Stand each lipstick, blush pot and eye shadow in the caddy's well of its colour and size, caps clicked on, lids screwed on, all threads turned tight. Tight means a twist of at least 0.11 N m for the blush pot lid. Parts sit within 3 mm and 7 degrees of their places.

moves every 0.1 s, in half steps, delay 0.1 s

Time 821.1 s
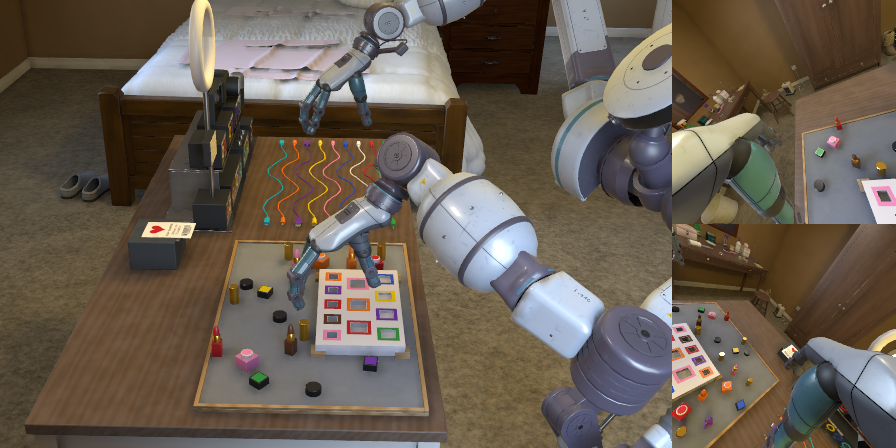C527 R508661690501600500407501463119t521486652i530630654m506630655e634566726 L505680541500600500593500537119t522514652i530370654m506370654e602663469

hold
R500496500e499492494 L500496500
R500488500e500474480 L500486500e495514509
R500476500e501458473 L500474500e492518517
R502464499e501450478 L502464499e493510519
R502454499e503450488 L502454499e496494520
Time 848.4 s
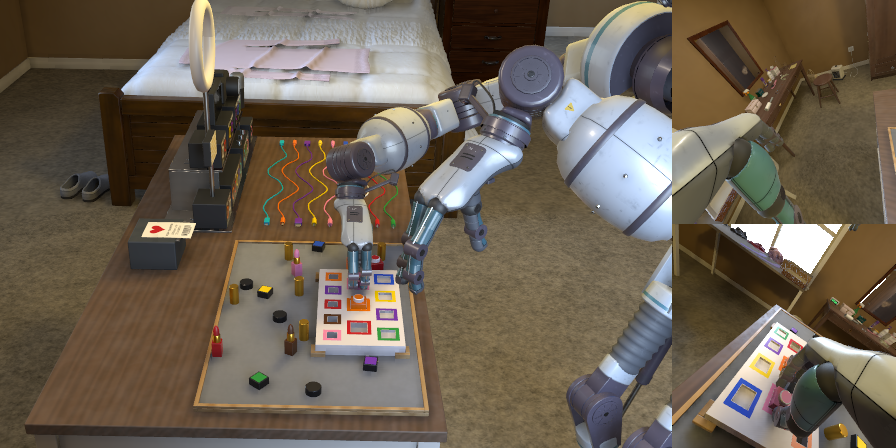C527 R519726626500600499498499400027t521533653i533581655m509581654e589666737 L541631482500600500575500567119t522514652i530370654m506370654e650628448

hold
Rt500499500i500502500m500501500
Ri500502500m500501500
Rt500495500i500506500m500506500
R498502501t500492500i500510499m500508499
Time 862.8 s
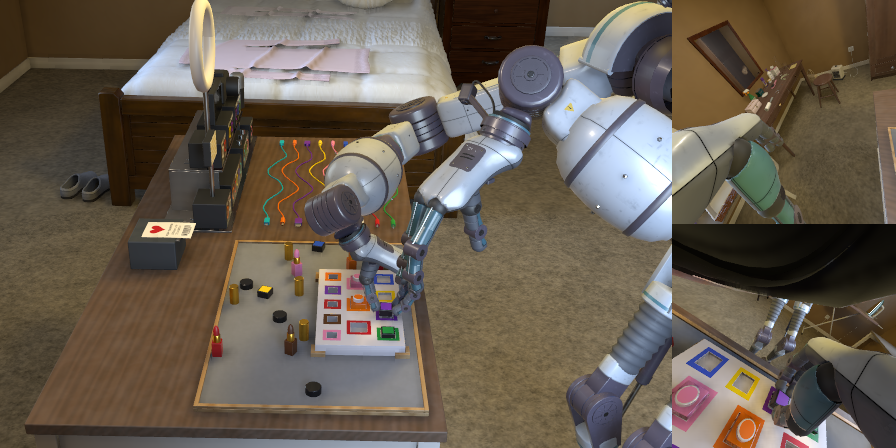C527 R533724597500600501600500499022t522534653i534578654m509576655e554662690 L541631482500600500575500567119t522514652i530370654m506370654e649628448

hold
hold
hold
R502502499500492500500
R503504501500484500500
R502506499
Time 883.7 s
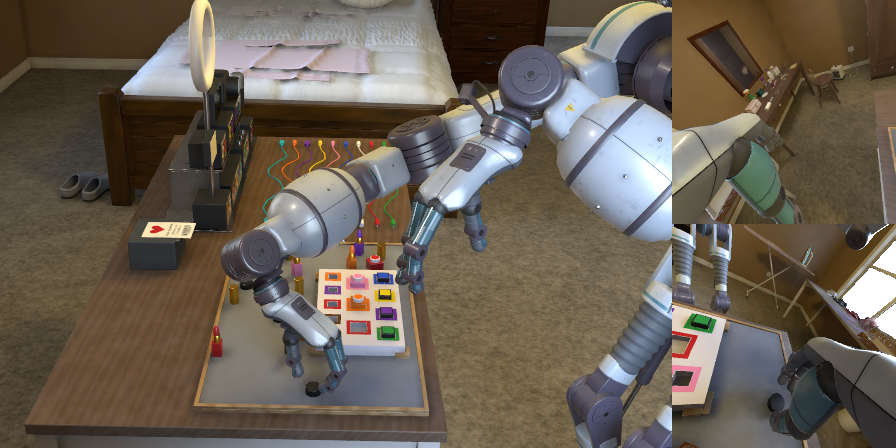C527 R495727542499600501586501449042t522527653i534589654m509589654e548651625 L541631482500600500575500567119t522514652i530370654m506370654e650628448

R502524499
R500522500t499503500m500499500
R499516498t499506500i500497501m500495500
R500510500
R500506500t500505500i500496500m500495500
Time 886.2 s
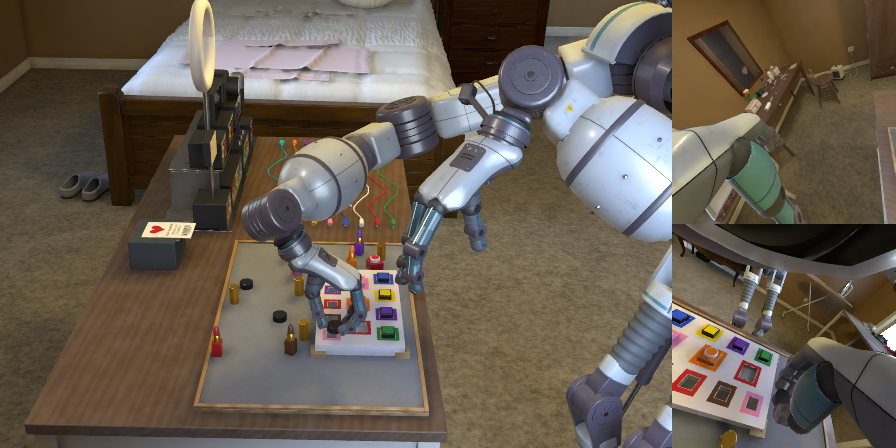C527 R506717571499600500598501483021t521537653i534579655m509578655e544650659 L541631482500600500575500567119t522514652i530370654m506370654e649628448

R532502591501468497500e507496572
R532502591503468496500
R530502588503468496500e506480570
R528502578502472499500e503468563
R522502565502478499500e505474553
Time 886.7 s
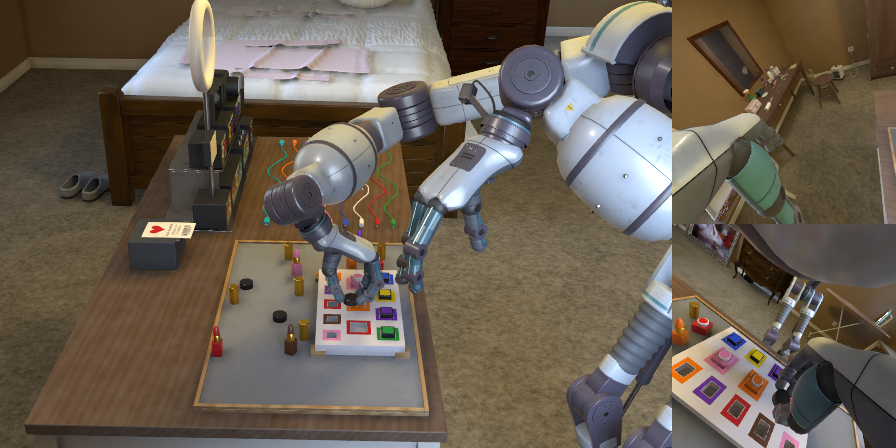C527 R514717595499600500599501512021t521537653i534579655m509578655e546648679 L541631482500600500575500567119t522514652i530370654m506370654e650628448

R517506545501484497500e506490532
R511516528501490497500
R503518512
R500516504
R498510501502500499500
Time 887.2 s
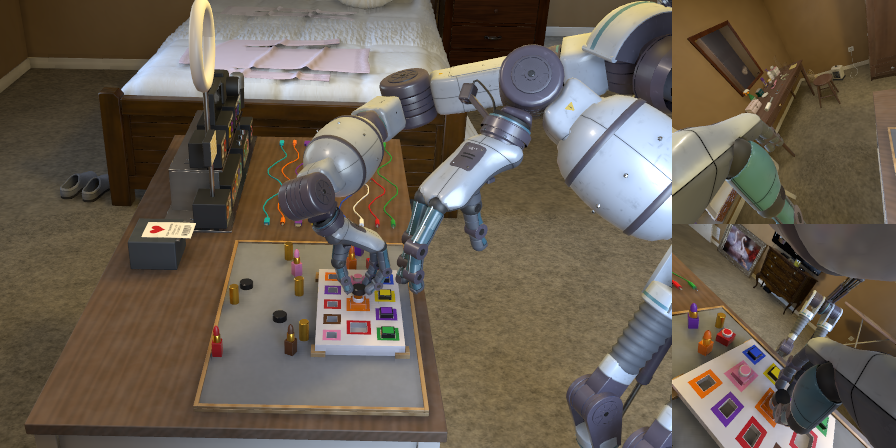C527 R518719606500600500597500524021t521537653i534579655m509578655e547645687 L541631482500600500575500567119t522514652i530370654m506370654e650628448

R500504500
hold
hold
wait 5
Rt503514497i498492498m500493497
hold
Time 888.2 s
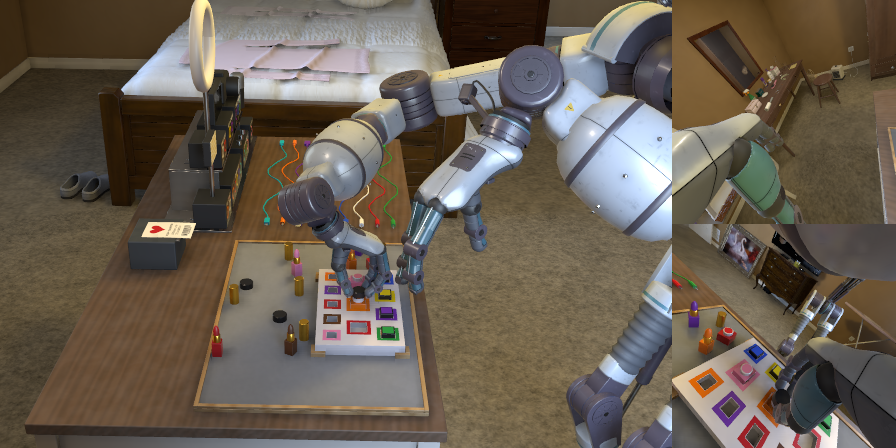C527 R518720606500600501597500524021t521537653i534579655m509578655e547646687 L541631482500600500575500567119t522514652i530370654m506370654e650628448

hold
R500502500t502516496i499492497m499492497
R499504498t502517495
R499508498
R500510500
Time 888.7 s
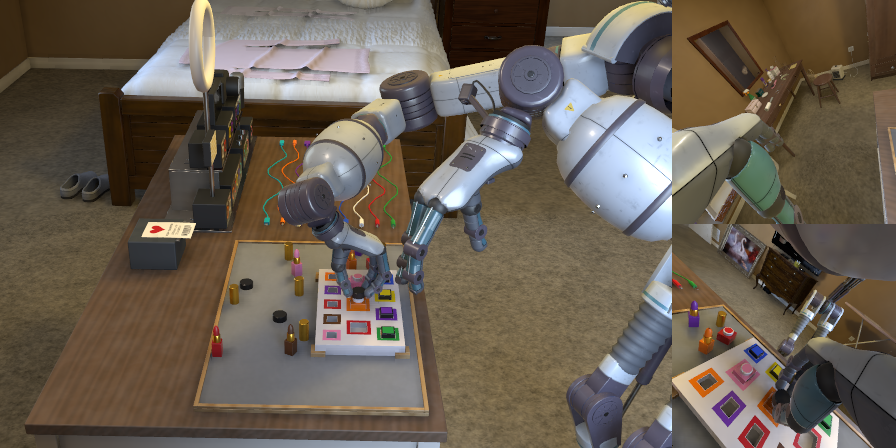C527 R518721606500600501597500524020t522537653i534578654m509577654e547646687 L541631482500600500575500567119t522514652i530370654m506370654e650628448

R502510499
R502506499500502500500
R500504500500510500500
R500504500498522501500
R500504500498538501500
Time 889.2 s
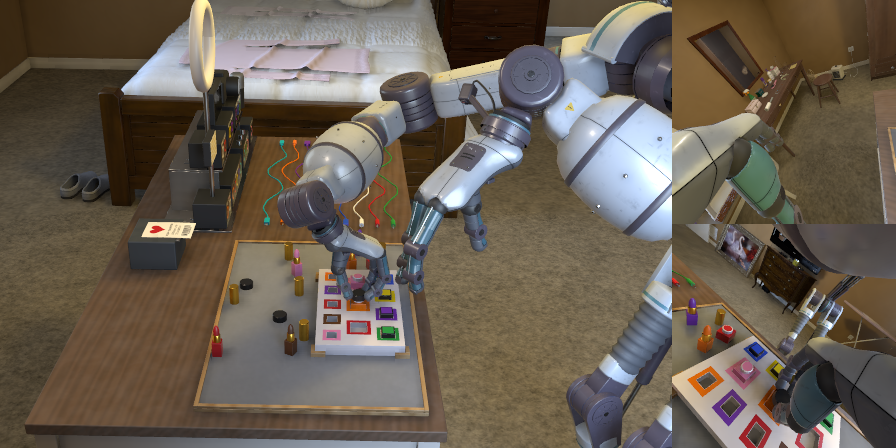C527 R518722606500600501598500522020t522537653i534579654m508577654e547647687 L541631482500600500575500567119t522514652i530370654m506370654e650628448

R501504502500550500500e513504536
R501504502499558498500
R500504500499562498500
R501504502498566501500
R501502502498566501500e525500563
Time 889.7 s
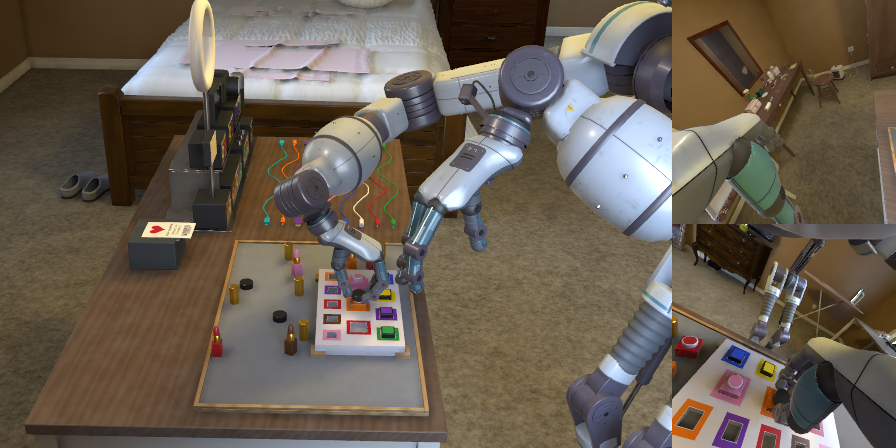C527 R518723606500600501597500477020t522537653i534578654m508577654e551648696 L541631482500600500575500567119t522514652i530370654m506370654e650628448

R501504502497566499500
R500504500497566499500
R500504500498566501500
R501504502498566501500e533490562
R501504502497566499500
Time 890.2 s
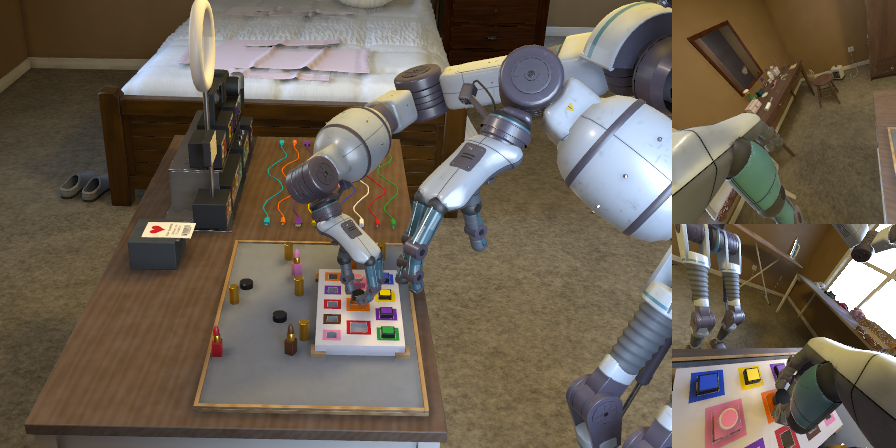C527 R518723606500600501568501427020t521537653i534578654m508577654e558648712 L541631482500600500575500567119t522514652i530370654m506370654e649628448

R501504502497566499500
R503504501498566501500
R502504499498566501500
R502504499498566501500t501516496i498492498e525480544
R500504500498566501500
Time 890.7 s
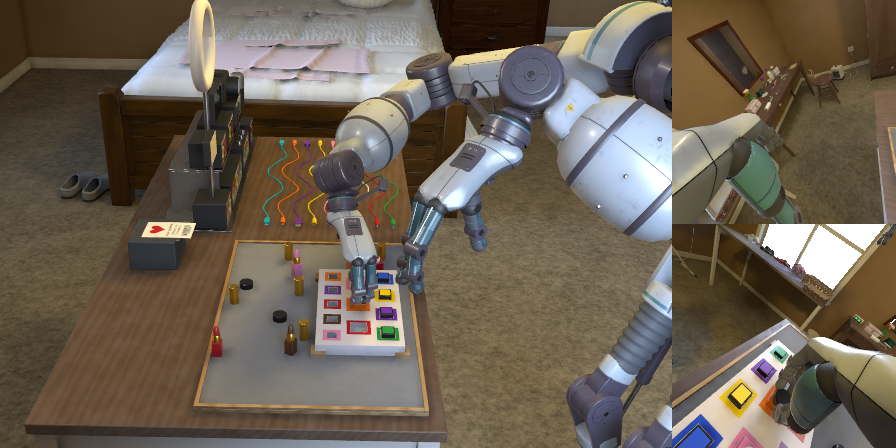C527 R518723606500600501515501401020t521537653i534578654m508577654e566645725 L541631482500600500575500567119t522514652i530370654m506370654e650628448

R502504499498564501500e526500532
R502504499498564501500e527518525
R500504500498564501500
R500504500498562501500
R500504500501562502500
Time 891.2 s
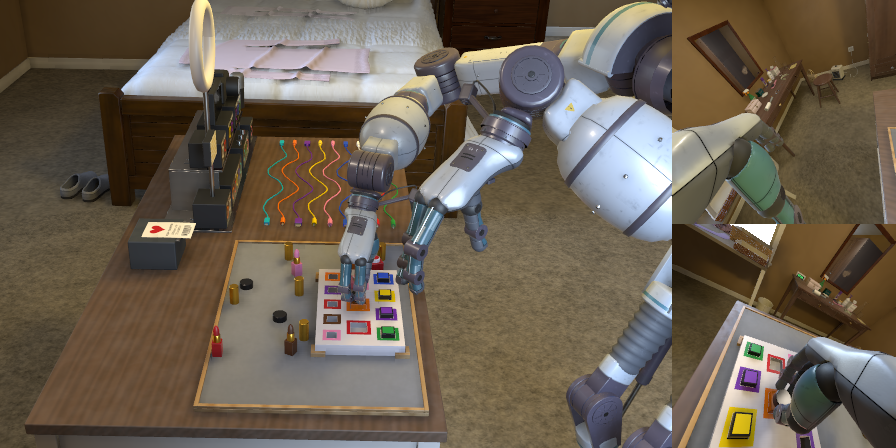C527 R519723606501600501457501409020t520536653i533578654m508577654e572645732 L541632482500600500575500567119t522514652i530370654m506370654e649628448

R500506500501564502500
R500506500501566502500
R500504500501566502500
R500504500501566502500
R499506498501566502500
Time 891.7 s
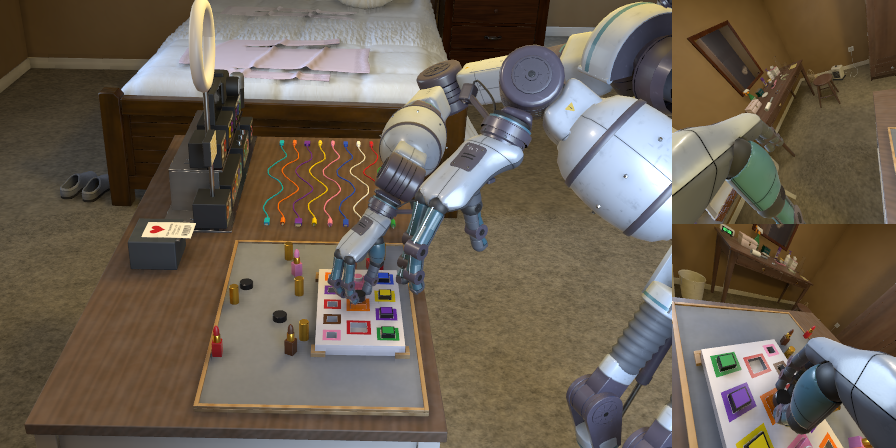C527 R519723606501600500415501447020t520537653i533578654m508577654e574654730 L541631482500600500575500567119t522514652i530370654m506370654e649628448

R499506498501564502500t504517496e487542453
R500504500503560501500
R500504500503548501500
R499506498502534499500t503514496i499494498m500494497
R500502500502520499500t501506499i500497499m500497499
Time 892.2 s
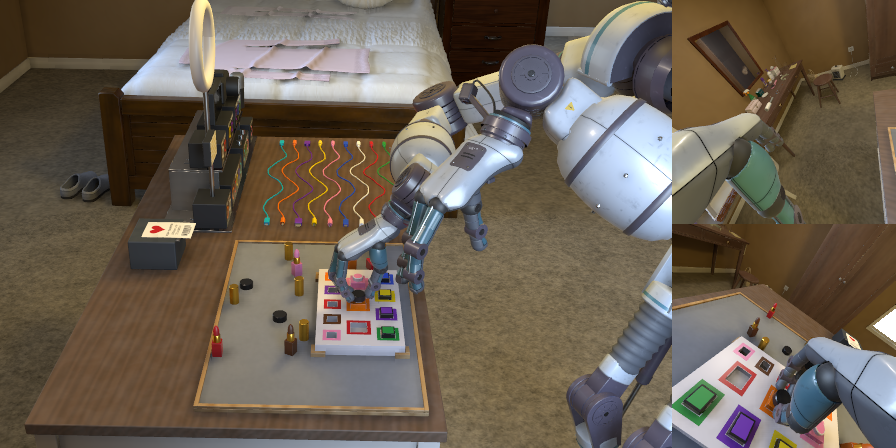C527 R519723606500600500400500498020t521537653i533578654m508577654e571664720 L541631482500600500575500567119t522514652i530370654m506370654e649628448

R500500500t499500500i500501500m500501500
Rt500499500
R500498500t500499500m500501500
R500498500500486500500i500501500
R500500500500470500500t500498500i500502500m500502500
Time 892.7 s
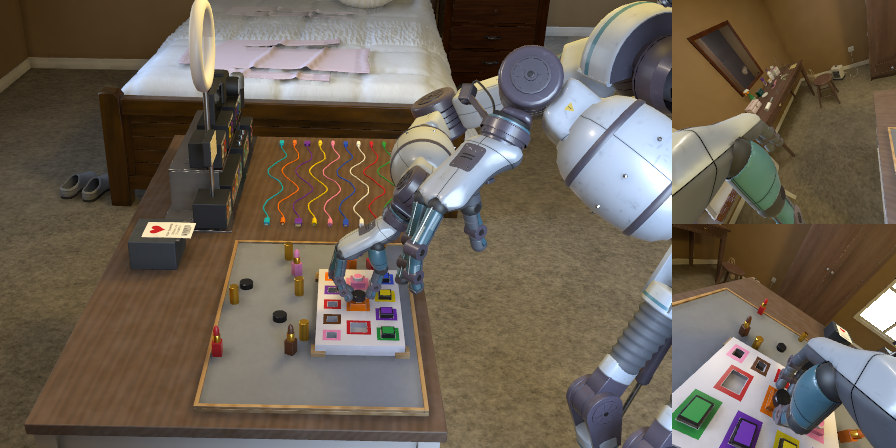C527 R519722606500600500400500506024t520534654i533579654m508579654e570665718 L541631482500600500575500567119t522514652i530370654m506370654e650628448

R500500500500448500500t501494500i500507500m500507500e510460546
R501500502500428500500t501490499i500510500m500512500
R499500503498416501500t501492500m500512500
R499500503497414499500t501496500m500506500
R499498503497418499500m501501500e504444536
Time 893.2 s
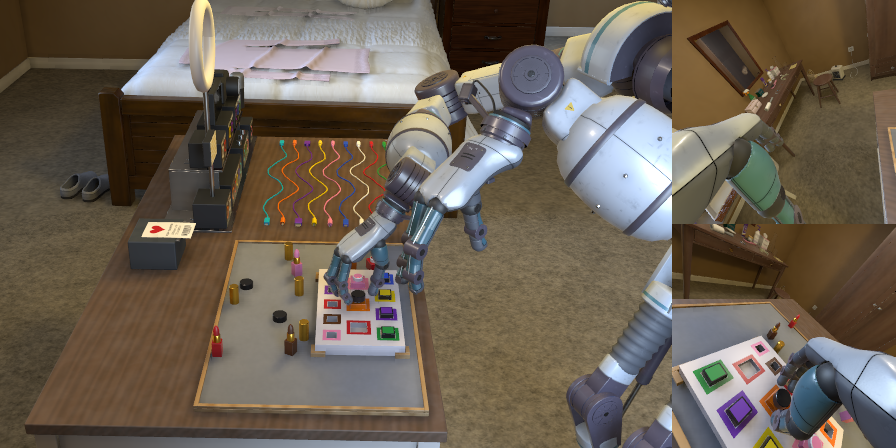C527 R519723606500600502410501457043t521526653i534589654m508590654e573656728 L541631482500600500575500567119t522514652i530370654m506370654e650628448

R498498501497426499500
R498498501496430497500
R498498501496434497500
R498498501497436499500e481470491
R498500501499438498500
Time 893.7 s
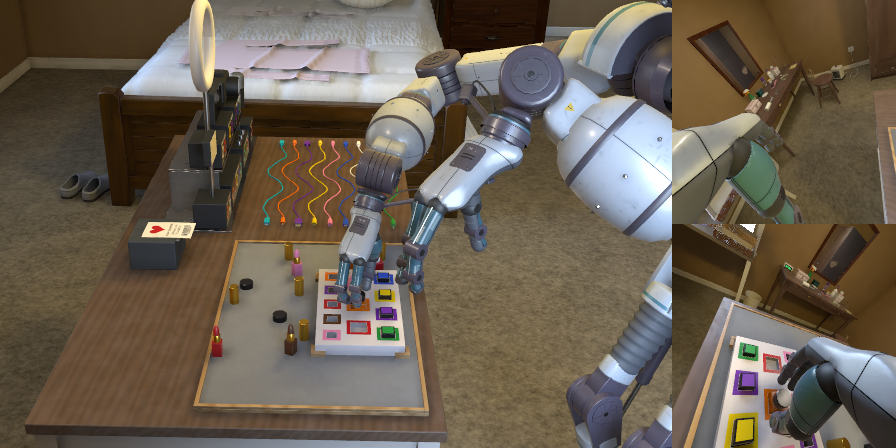C527 R519722606500600501457501410045t522525653i534590654m509591654e572646732 L541631482500600500575500567119t522514652i530370654m506370654e649628448

R497500499499436498500
R499500498499432498500
R499498498499430498500
R497498499501424497500
R500500500501412497500e458516429
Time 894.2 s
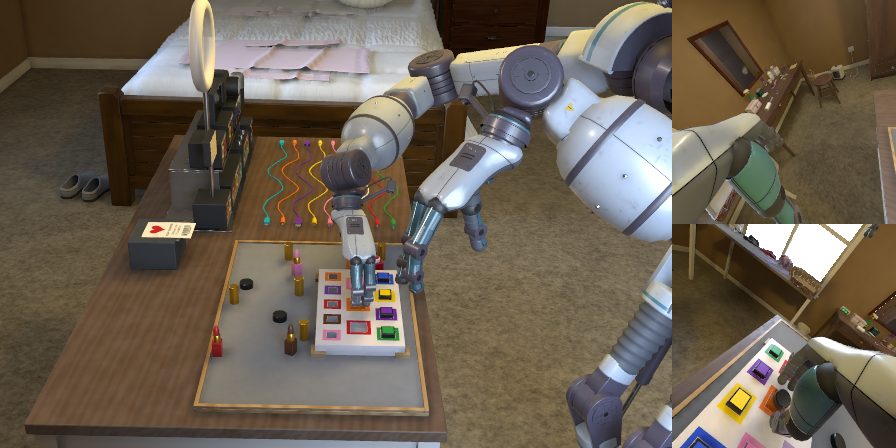C527 R519722606499600500515500401045t522525653i534590654m509591654e566645726 L541631482500600500575500567119t522514652i530370654m506370654e649628448

R499500498501402497500
R499500498502398499500
R501500497502400499500e449504405
R501498497502402499500
R499498498504406498500t500504500i500497500m500497500e456482410
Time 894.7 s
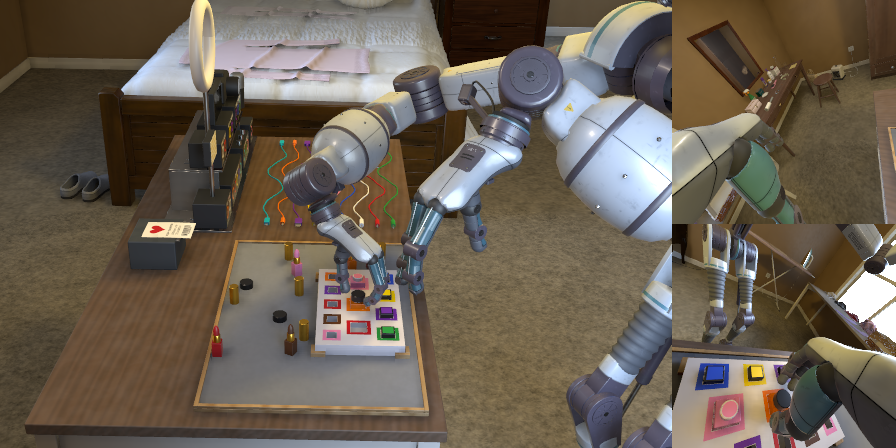C527 R518723606499600499585500447045t522525653i534590654m509591654e555649706 L541632482500600500575500567119t522514652i530370654m506370654e649628448

R499498498504410500500t500506500i500496500m500495500
R499498498504422500500t500506500i500496500e471482434
R502502499504440500500t500505500i500496500m500495500
R498502501503460501500t500504500i500496500m500495500
Rt500504500i500496500m500495500
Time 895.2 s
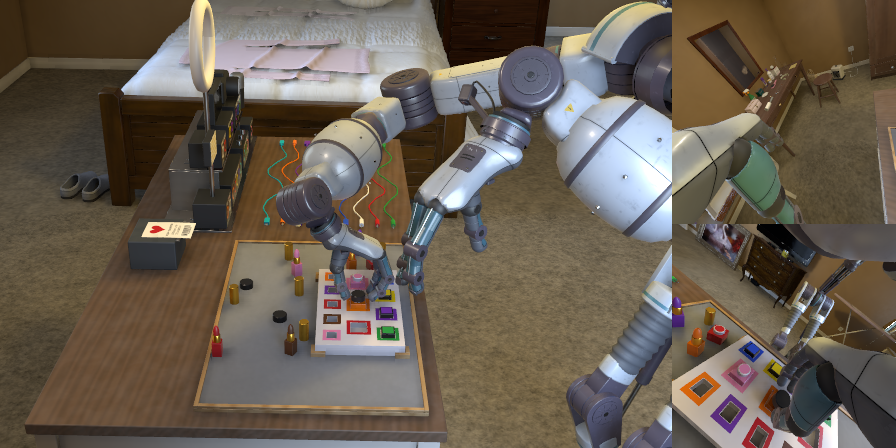C527 R518723606500600499598500518034t522531653i534586654m509586654e547645689 L541632482500600500575500567119t522514652i530370654m506370654e649628448

Rt500504500i500496500m500495500
R500500500502500499500t500504500i500496500m500495500
Rt499500500i500496500m500495500
Ri500495500m500501500
Ri500495500
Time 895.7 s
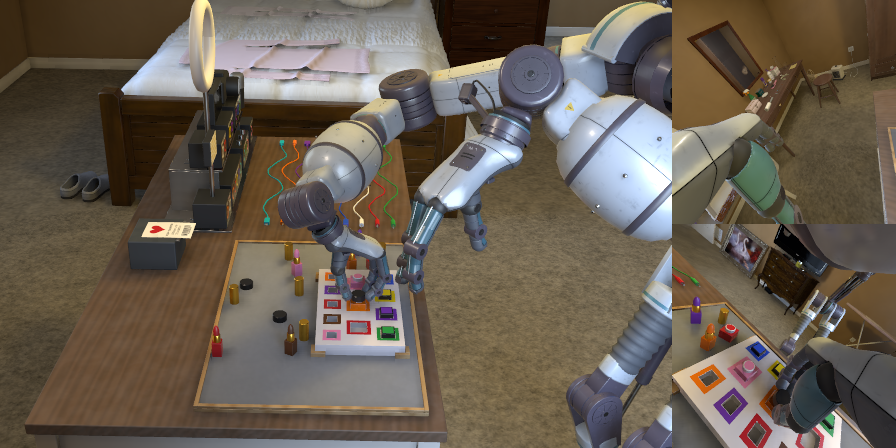C527 R518723606500600500597500526024t522535654i534580655m510579655e547645686 L541631482500600500575500567119t522514652i530370654m506370654e649628448

Rt500505499i500499500m499497499
Rt501511498i499498499m499494499
hold
Ri499497499
R502500499500502500500t501511497i499495499m500494498
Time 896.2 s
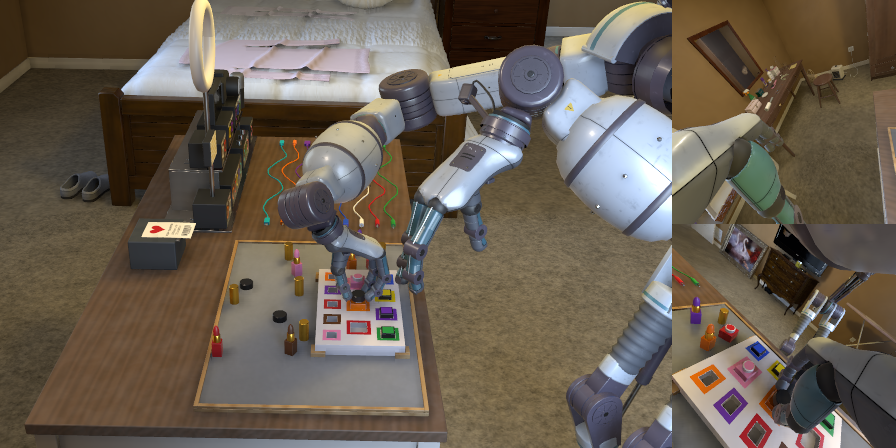C527 R518723606500600500597500526022t522536654i533579655m509579655e547645686 L541631482500600500575500567119t522514652i530370654m506370654e649628448

R502500499500512500500t501512496i499495498
R501500502500524500500i499494498m500493497
R501502502500538500500t500512497
R500500500500550500500e513502536
R500500500500560500500t501514497i500494499m500492498
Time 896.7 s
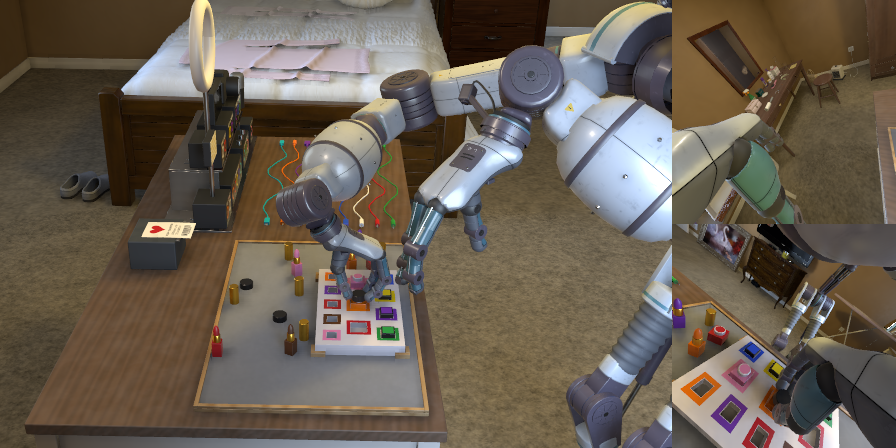C527 R518723606500600501600500509021t522536653i533578654m509578655e548646689 L541631482500600500575500567119t522514652i530370654m506370654e649628448

R498500501498564501500t501516496i499493498m500492497
R501502502498564501500t501518496i499492498m499491497
R501502502498566501500e526498561
R501502502497566499500
R501502502497566499500t501518495
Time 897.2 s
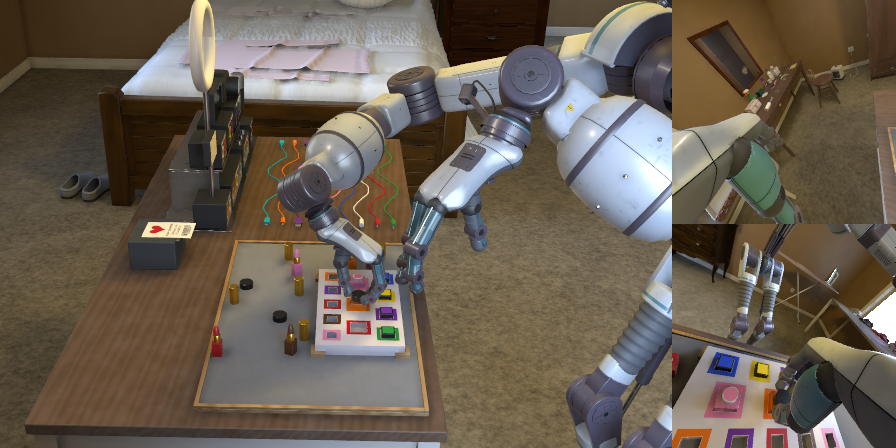C527 R518723606500600501589501454020t522537654i533577654m509578655e553647703 L541631482500600500575500567119t522514652i530370654m506370654e650628448

R501502502498566501500
R500502500498564501500e532492563
R500502500498564501500
R500502500498566501500
R501502502498566501500
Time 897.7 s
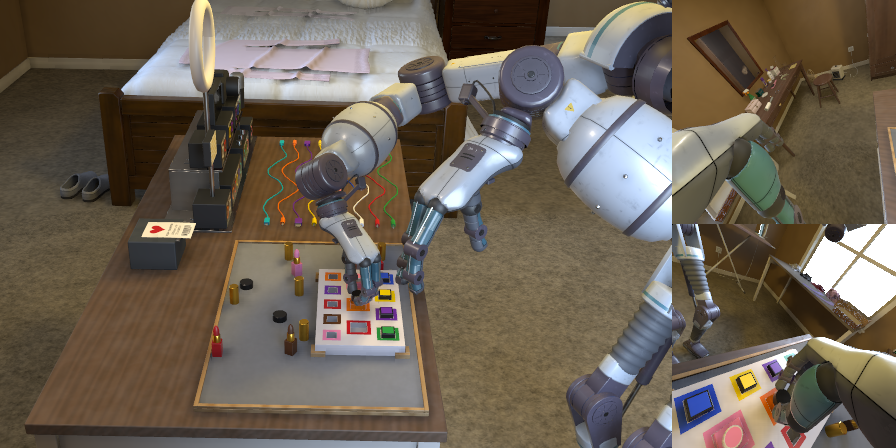C527 R518723606500600501548501412020t522537654i534578654m508578655e561645718 L541632482500600500575500567119t522514652i530370654m506370654e649628448

R501502502498566501500e529480548
R500502500498564501500
R500502500498564501500
R503504501498564501500e526504532
R502502499499564503500e532530527
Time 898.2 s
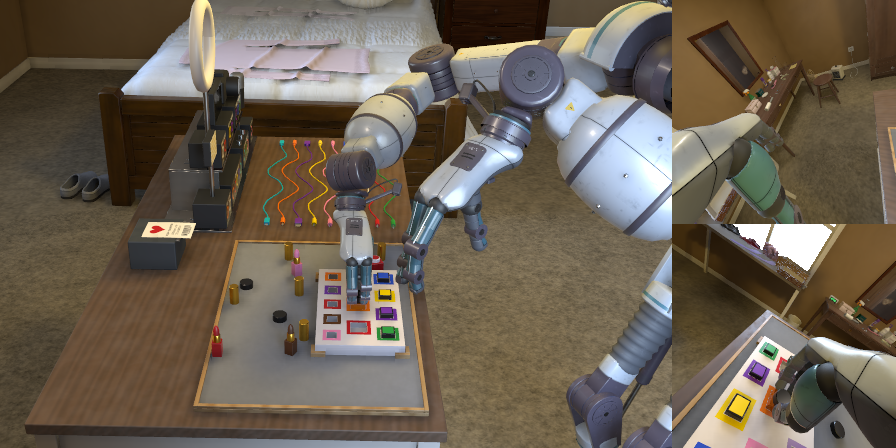C527 R518723606501600501490501401020t522537654i534578654m508578655e568641729 L541631482500600500575500567119t522514652i530370654m506370654e650628448

R502502499499566503500e532542516
R500502500501566502500
R500504500501566502500
R500504500501566502500
R500502500501566502500
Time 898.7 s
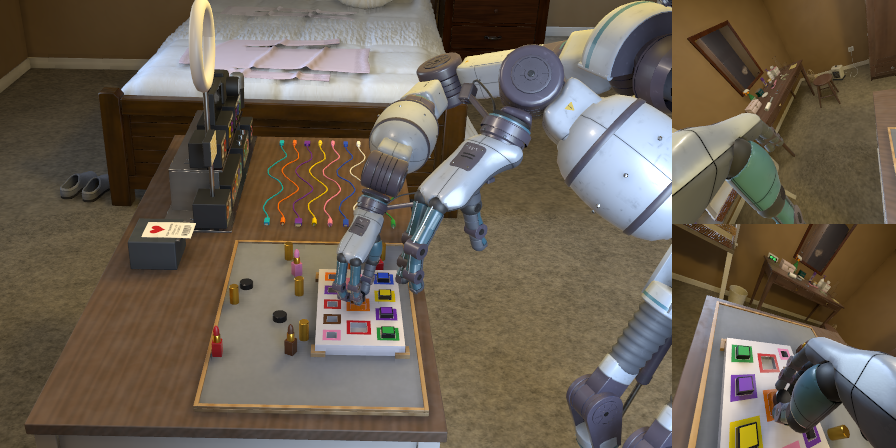C527 R519723606501600500431501428020t522537654i534578655m508578655e574651732 L541631482500600500575500567119t522514652i530370654m506370654e650628448

R500504500501566502500
R500504500501566502500
R500502500503564501500e487544458
R499504498503560501500
R499504498503556501500
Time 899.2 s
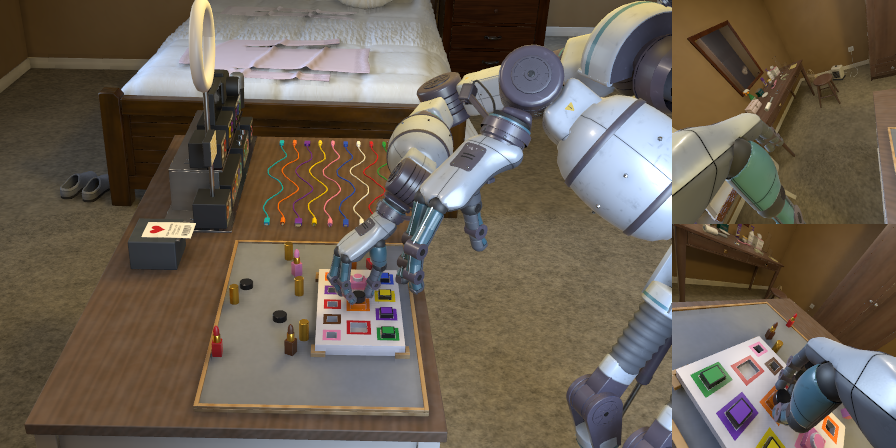C527 R519723606500600499404500473020t522537654i534578655m508578655e574660726 L541631482500600500575500567119t522514652i530370654m506370654e650628448

R500502500504544498500
R500502500504530498500t500512497i499495499m500493498
Rt500503499i500498499m500498499
R500500500503504501500t500499500i500501500m500501500
hold
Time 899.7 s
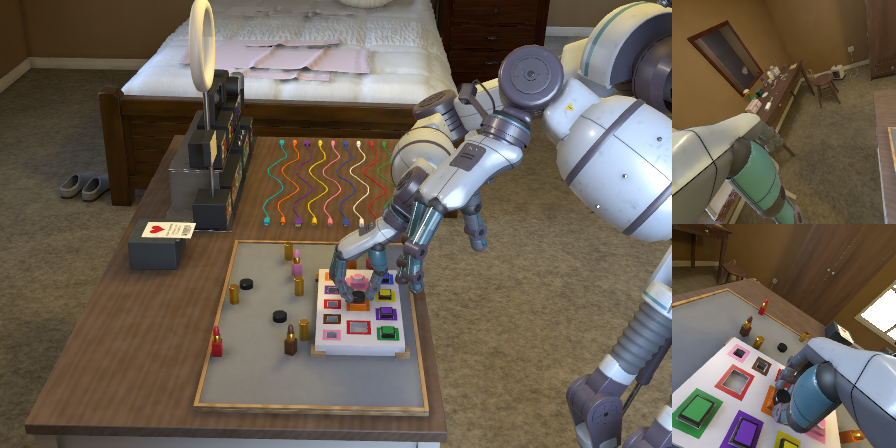C527 R519723606500600500400500506021t521536654i534578655m508578655e571667717 L541631482500600500575500567119t522514652i530370654m506370654e649628448

R500498500502498499500t500499500i500501500m500501500
R500498500500484500500i500501500m500501500e501482515
R500500500500466500500t500497500i500504500m500503500
R501500502500446500500t500494500i500507500m500508500
R499500503500428500500t500492499i500510500m500510499
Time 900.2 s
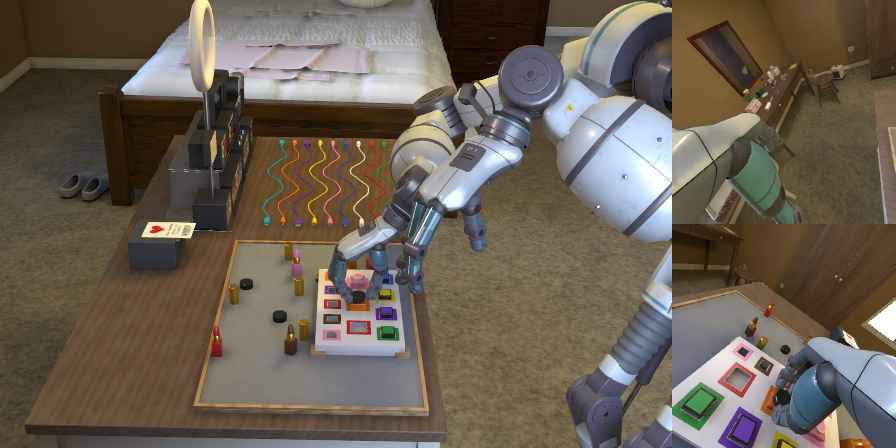C527 R519723605500600501400500495026t521534654i534580655m508580655e572665720 L541631482500600500575500567119t522514652i530370654m506370654e649628448

R499498503497416499500e514438558
R499498503497412499500t500496500m501504500
R499498503497418499500
R499500503497426499500
R498498501497432499500
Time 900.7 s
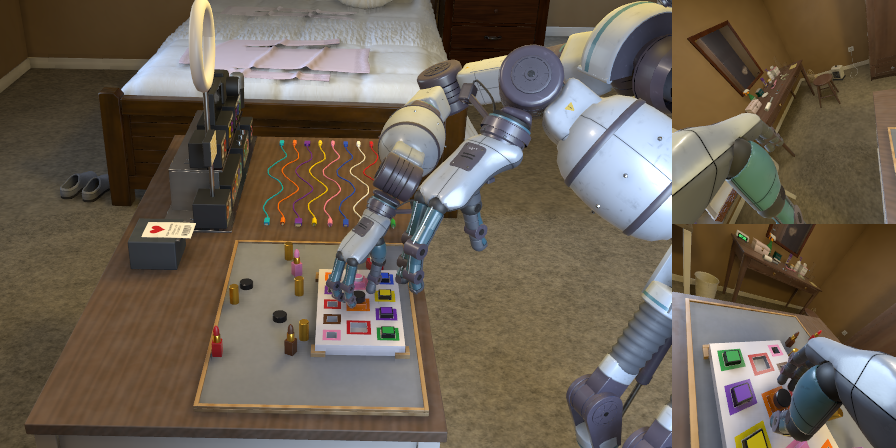C527 R519723606500600502428501430044t521525653i534590655m509590655e574651732 L541631482500600500575500567119t522514652i530370654m506370654e650628448

R496498502497434499500e481460498
R498498501499436498500
R496498500499436498500
R497500499498434496500
R497498499499432498500
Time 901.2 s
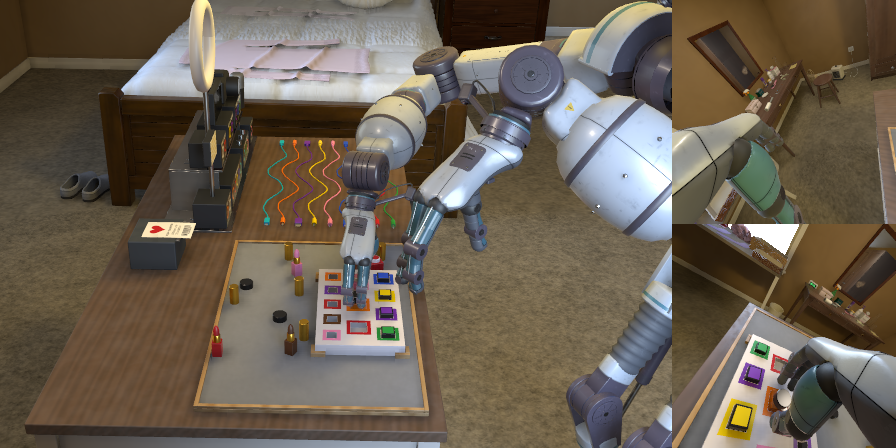C527 R519723606499600501480501402044t521525654i534590655m509590655e570644731 L541631482500600500575500567119t522514652i530370654m506370654e649628448

R500498500499426498500
R499500498499418498500e464516442
R499500498501412497500
R499498498502410499500
R499500498502408499500e451506415
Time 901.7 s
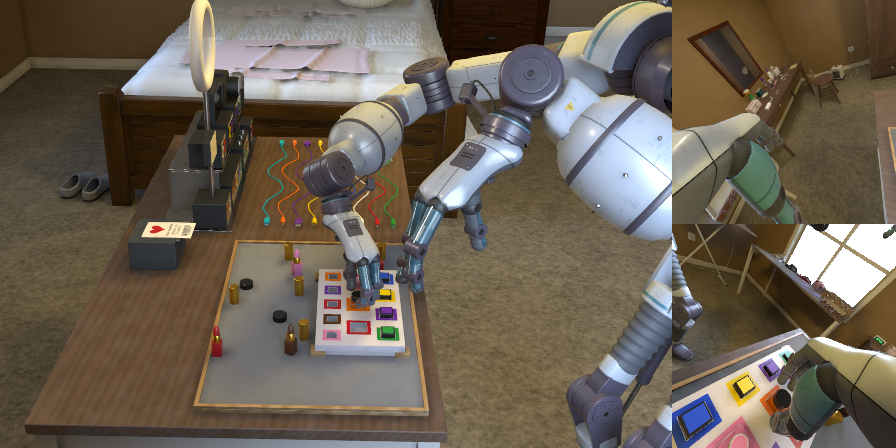C527 R518723606499600500548500412044t521525654i534590655m509590655e562648719 L541631482500600500575500567119t522514652i530370654m506370654e650628448

R499500498502406499500
R499498498502406499500
R499498498504406498500t500503500m500499500e457484412
R499498498504410500500t500506500i500496500m500495500
R499498498503416501500t500507500i500495500m500494500
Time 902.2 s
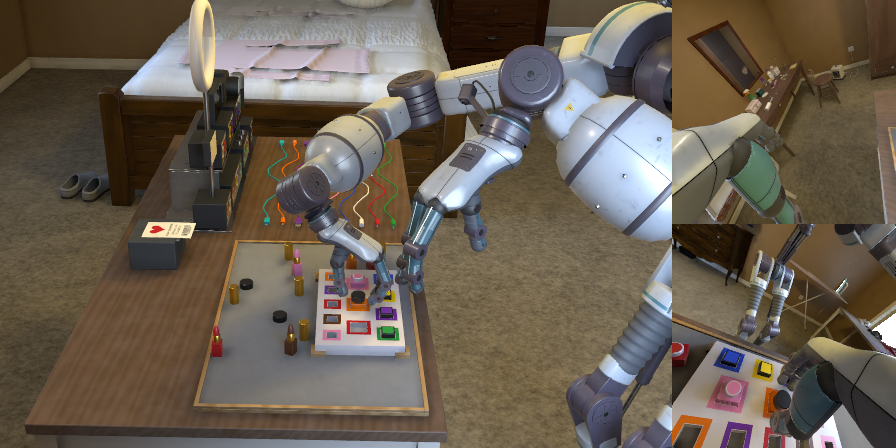C527 R519723606500600499597500478044t521526654i534590655m509590655e551648697 L541631482500600500575500567119t522514652i530370654m506370654e649628448

R502500499503430501500t500506500i500495500m500494500e479488446
R500500500504448500500t500505500i500495500m500494500
R499498498503468501500t500505500i500495500m500494500
R500502500502486499500t500505500i500495500m500494500
Rt500499500i500495500m500494500
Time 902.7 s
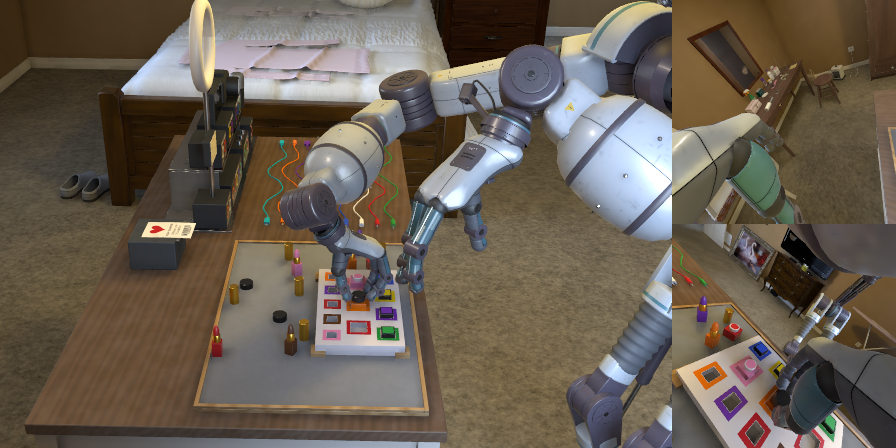C527 R518723606500600500595500532027t522534654i534583655m509581655e547645686 L541631482500600500575500567119t522514652i530370654m506370654e649628448

Ri500495500m500499499
Ri500495500
Ri500494500
Rt500507498i499498499m500496499
Rt501513497i499496498m499493498
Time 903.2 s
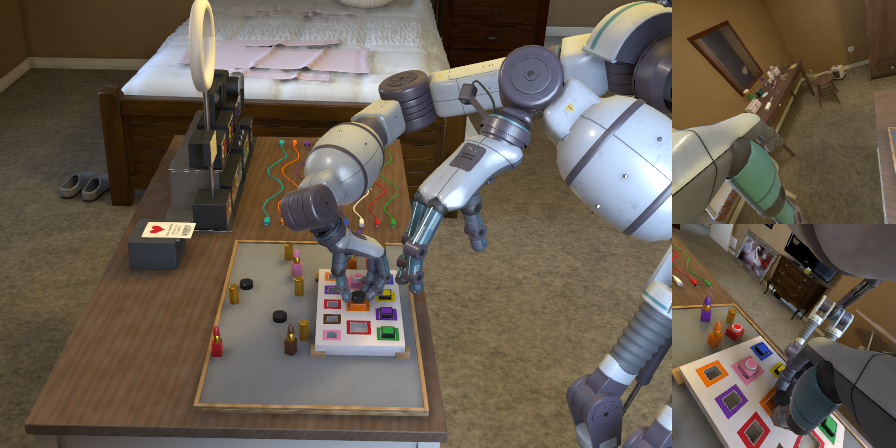C527 R518723606500600500594500534025t522532654i534577655m509579654e546645685 L541631482500600500575500567119t522514652i530370654m506370654e649628448

Ri499497498
Rt501513497i499495498
Rm500494498
R500500500500504500500t500513497
R500500500500514500500
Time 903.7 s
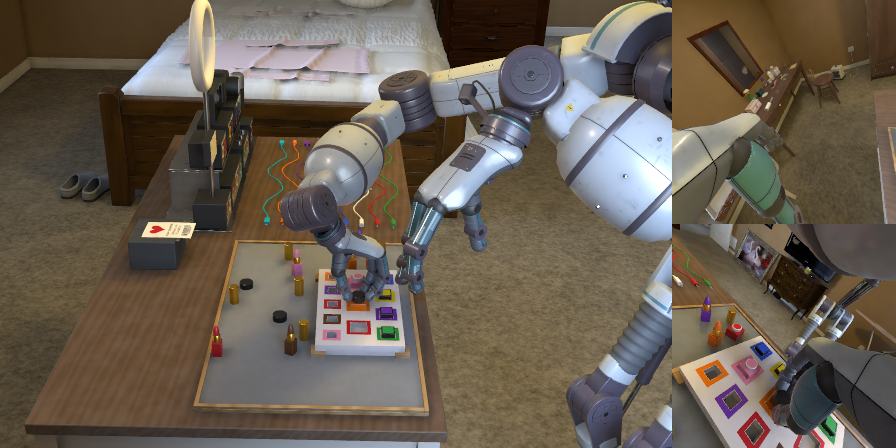C527 R518723606500600500594500534022t522535653i534577654m509578654e546645685 L541631482500600500575500567119t522514652i530370654m506370654e649628448

R500500500500526500500i499494499m500493498
R500500500500538500500t501514497
R500500500500550500500e512502534
R499502503500558500500i499494498m499492497
R498500501498560501500t501516496i499493498m499491497
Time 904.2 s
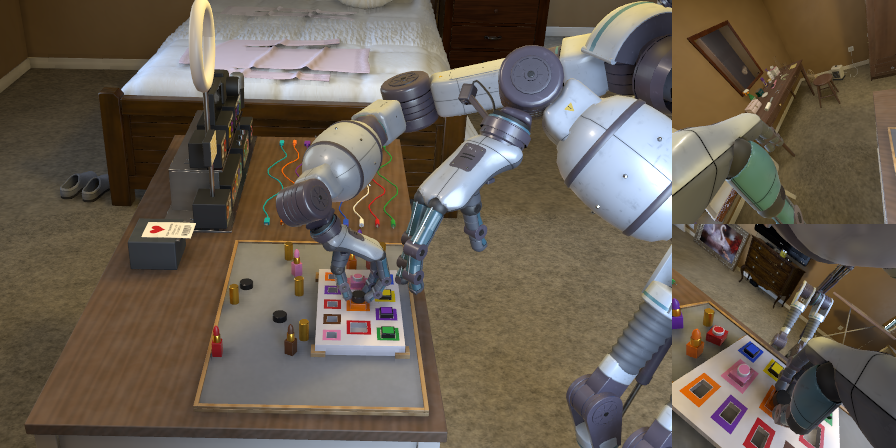C527 R518723606500600501600500507021t521535653i534577655m509578655e548647690 L541631482500600500575500567119t522514652i530370654m506370654e650628448

R500500500498562501500t502517495i499492497m499491496
R500500500498562501500e523502558
R499502503498562501500
R499500503498562501500i498493498
R500500500497564499500
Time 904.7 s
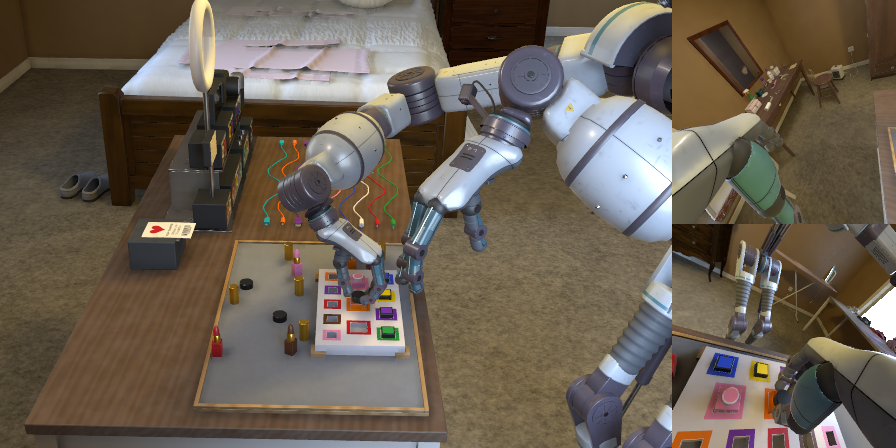C527 R518723606500600502588501453020t521536653i534576654m508578654e553648703 L541632482500600500575500567119t522514652i530370654m506370654e649628448

R500500500497562499500e531492561
R501500502498562501500
R500500500498562501500
R500502500498562501500
R501502502498562501500
